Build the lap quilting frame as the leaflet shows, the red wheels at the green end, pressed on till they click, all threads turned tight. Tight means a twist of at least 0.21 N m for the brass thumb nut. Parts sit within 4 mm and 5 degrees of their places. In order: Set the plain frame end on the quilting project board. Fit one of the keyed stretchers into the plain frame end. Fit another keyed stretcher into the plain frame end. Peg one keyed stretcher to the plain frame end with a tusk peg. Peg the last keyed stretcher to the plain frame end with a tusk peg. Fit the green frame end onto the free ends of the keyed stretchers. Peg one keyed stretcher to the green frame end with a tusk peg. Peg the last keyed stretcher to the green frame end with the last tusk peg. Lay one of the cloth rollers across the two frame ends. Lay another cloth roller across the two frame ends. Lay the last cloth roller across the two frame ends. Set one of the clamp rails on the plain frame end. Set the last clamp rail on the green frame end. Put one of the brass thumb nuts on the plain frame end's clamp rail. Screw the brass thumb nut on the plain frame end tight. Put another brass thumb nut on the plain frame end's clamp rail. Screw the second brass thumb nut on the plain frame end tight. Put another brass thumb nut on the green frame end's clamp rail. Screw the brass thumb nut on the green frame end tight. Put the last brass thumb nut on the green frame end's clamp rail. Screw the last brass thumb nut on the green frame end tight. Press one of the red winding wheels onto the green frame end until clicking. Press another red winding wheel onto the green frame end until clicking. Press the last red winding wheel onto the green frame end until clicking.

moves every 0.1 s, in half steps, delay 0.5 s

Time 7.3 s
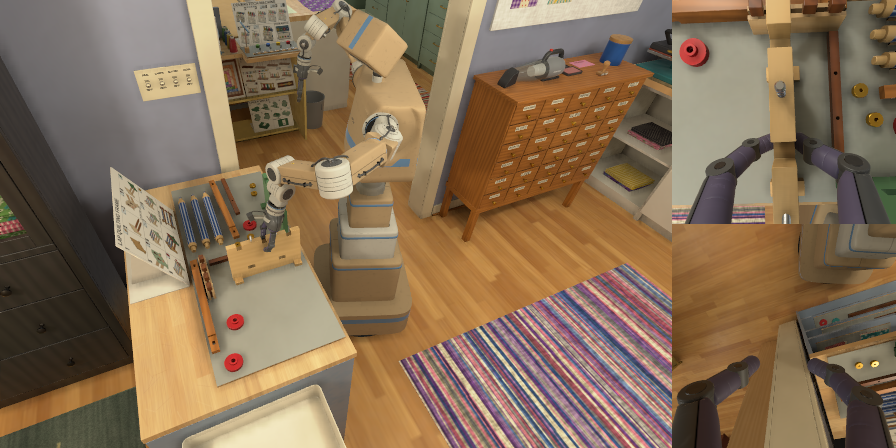C543 R467703676484599499505500400050t500466646i500533647e511630719 L448746483472595487459500591014t500516645i500486646e506657461

hold
hold
hold
L503496500
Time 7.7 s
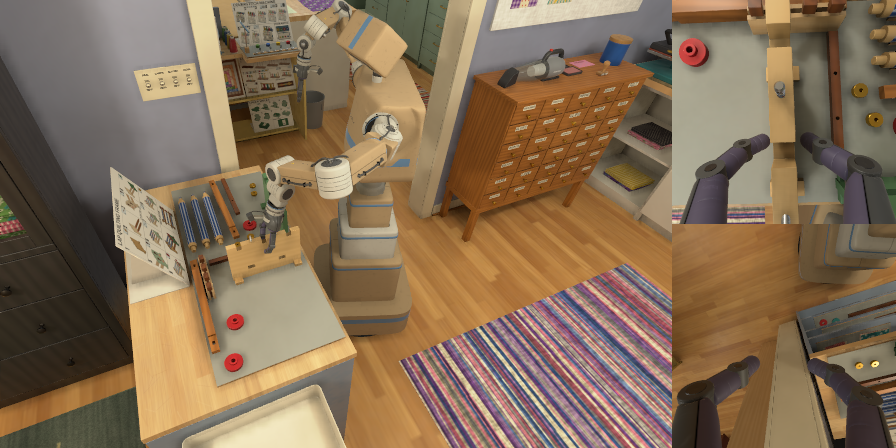C543 R467703676484599499505500400050t500466646i500533647e510630719 L448746483472595487459500591037t500528646i500474646e505657461

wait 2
L506486501
L512464503
L517444507
L520438510
L518430514503496500500e510464503
L508424519508484501500e507454507
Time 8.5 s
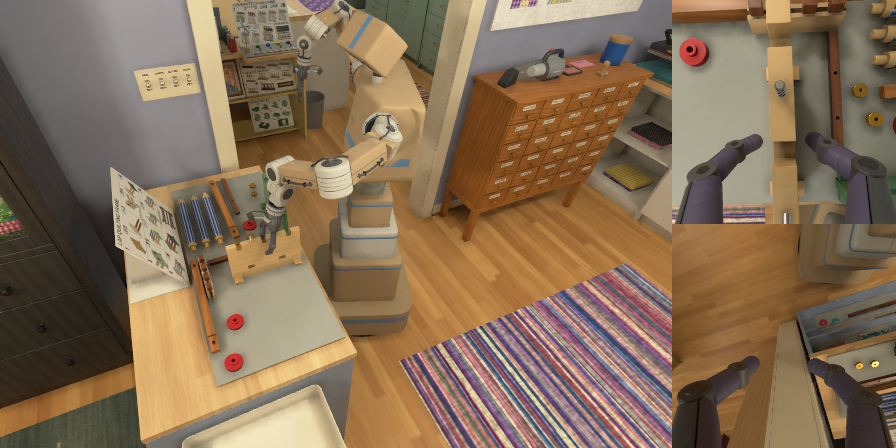C543 R467703676484599499505500400050t500466646i500533647e511630719 L449745483472595487459500591045t500531646i500470646e506656461

L496430525518468502500e501452514
L481450536528452502500
L472472540533440501500
L468488541534438500500
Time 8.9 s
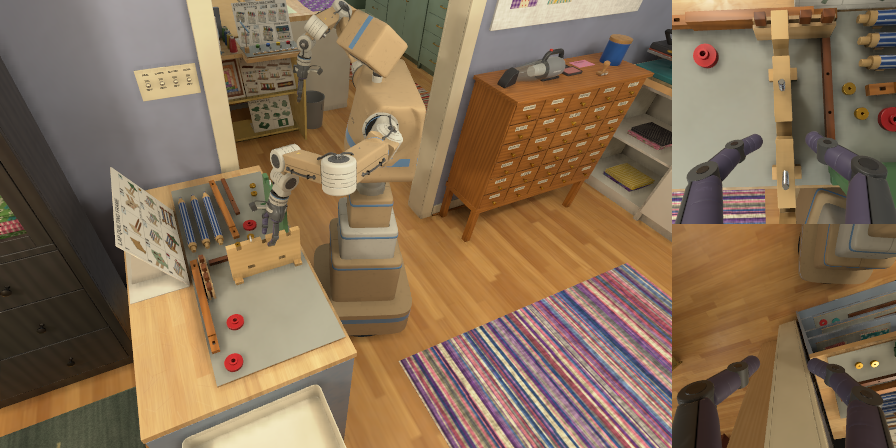C543 R467703676484599499505500400050t500466646i500533647e511630719 L452735485471595487459500591045t500531646i500470646e509653460

L469496539534440500500
L473498537534442500500
L476498532530448500500
L483498525522462499500
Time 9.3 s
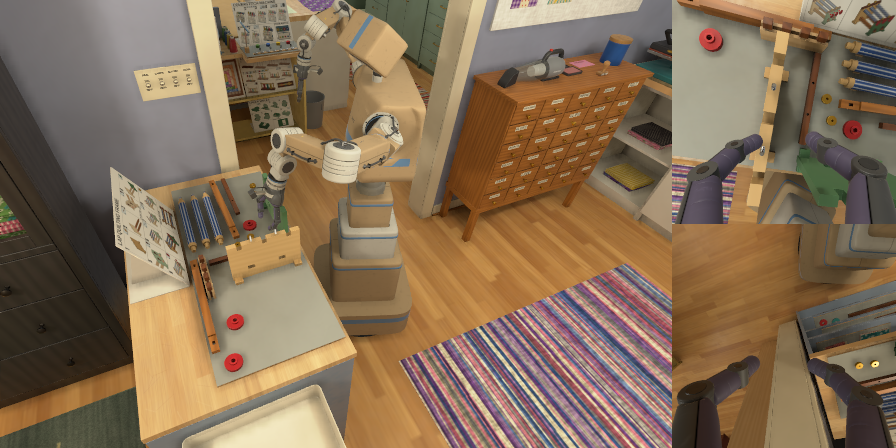C543 R467703676484599499505500400050t500466646i500533647e510630719 L450722491472596494437486576045t500531646i500470646e510644462

L490496517514476499500
L496498508
L501498502501498502500
hold
